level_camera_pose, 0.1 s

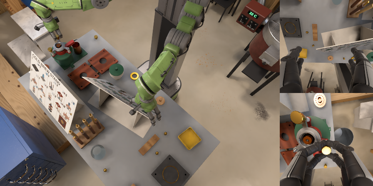R -499 1009 865, 0 100 1, -61 0 79, 0, tips 19 -6 145, 18 6 145, -18 6 145, -18 -6 145. L 46 874 326, 0 100 0, -70 0 72, 126, tips 18 74 147, 18 -74 147, -18 -74 147, -18 74 147. Base. Camera 1188, 2 90 43, 100 -3 0
R375752466500600501439500579000t500500500i500500500m500500500r500500500 L511719331500600500430500572126t500500500i500500500m500500500r500500500 B500500500

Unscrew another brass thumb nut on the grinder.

R375752466500600501485499599013t499492501i500509501m500509501r500490501
